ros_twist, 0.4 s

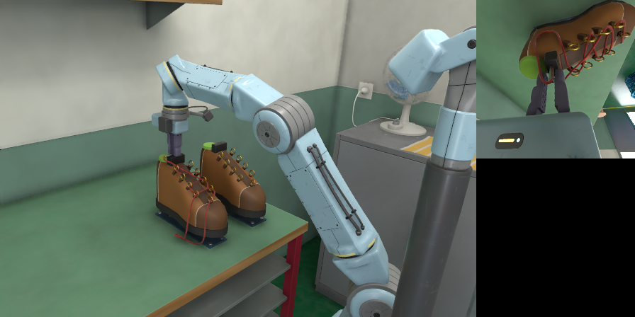R 598 109 203, 0 0 -100, -100 -1 0, 13. Base. Camera -193 708 563, 64 -68 -36, -71 -70 5

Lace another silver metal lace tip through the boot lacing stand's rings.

twist: {linear: {x: -0.008, y: 0.056, z: 0.002}, angular: {x: 0.00, y: 0.00, z: 0.00}}
gripper: {position: 0.013}
cmd_vel: {linear: {x: 0.000, y: 0.000}, angular: {z: 0.000}}
